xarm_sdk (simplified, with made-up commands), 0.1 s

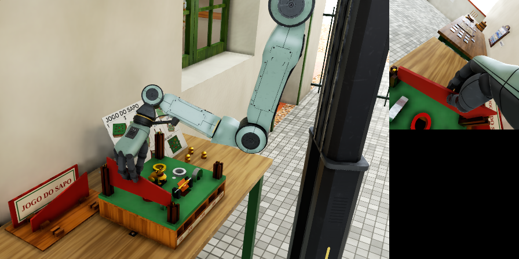R 512 56 209, 1 2 -100, 46 89 2, 1, tips 20 43 148, 31 63 150, 8 64 149, -14 51 67. Base. Camera 268 1071 857, 5 -91 -42, -100 -7 4
arm.set_servo_cartesian([512.3, 55.7, 209.4, 178.8, 0.3, 152.4])
arm.set_gripper_position(6)
arm.move_thumb(19.8, 43.3, 147.9)
arm.move_index(31.2, 62.8, 150.0)
arm.move_middle(8.1, 63.8, 149.2)
arm.move_ring(-13.6, 51.3, 67.1)
base.move(0.0, 0.0, 0.0)

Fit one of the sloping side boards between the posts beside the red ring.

arm.set_servo_cartesian([512.3, 55.7, 193.4, 178.8, 0.3, 152.4])
arm.set_gripper_position(0)
arm.move_thumb(22.7, 60.4, 142.9)
arm.move_index(28.2, 52.7, 146.0)
arm.move_middle(7.5, 57.4, 145.3)
arm.move_ring(-13.6, 50.9, 67.8)
base.move(0.1, 0.0, 0.0)
